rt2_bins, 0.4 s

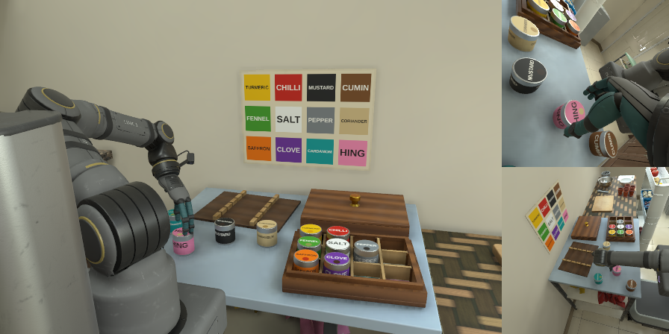R 396 92 74, -1 0 -100, -71 -71 0, 68, tips 13 -1 105, 18 80 106, 4 80 105. Base. Camera -365 -323 478, 91 29 -30, 30 -95 -3

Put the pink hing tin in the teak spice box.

0 128 128 109 128 128 128 70 128 134 128 128 122 128 128 121 128 128 128 128
